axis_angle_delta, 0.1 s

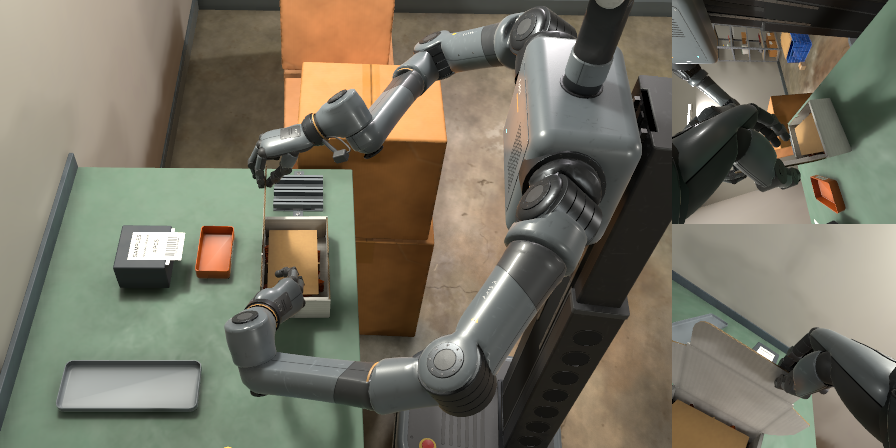R 583 -16 254, 28 15 -95, 94 15 30, 0, tips 17 41 124, 24 55 125, 6 55 125, -14 42 56. L 536 209 178, 48 -60 -64, 78 63 0, 45, tips 17 -16 124, 26 -77 125, 6 -78 125, -15 -78 121. Base. Camera 346 978 1332, 6 -64 -77, -99 -13 3

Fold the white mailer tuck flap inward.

right position: -0.7 -0.1 -0.4; rotation: 0.16 -0.99 -0.01 9.5; thumb: 0.2 1.6 -0.6; index: -0.1 -1.0 -0.4; middle: 0.0 -0.6 -0.4; ring: 0.0 0.0 0.1
left position: 0.0 0.0 0.0; gripper: 4.5; thumb: -0.1 0.0 0.0; index: 0.0 0.0 0.0; middle: 0.0 0.0 0.0; ring: 0.0 0.0 0.0
